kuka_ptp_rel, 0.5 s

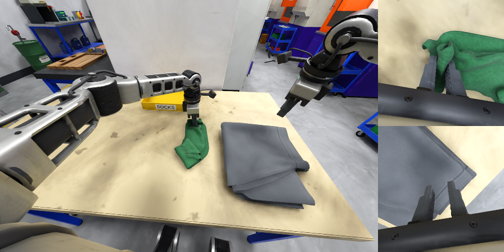R joints 105 47 -95 97 -87 87 -10, 496 -217 182, 18 2 -98, 85 -50 15, 23. L joints 82 15 -93 58 -89 78 -38, 557 76 16, -1 -11 -99, -99 -17 3, 15. Torso joints 353. Base. Head 11 45. Camera 119 16 429, 70 14 -70, 20 -98 0

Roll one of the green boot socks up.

L: PTP_REL {A1 0.02, A2 1.12, A3 -0.08, A4 2.49, A5 -0.23, A6 -0.32, A7 1.33}
L: GRIP(7.1)
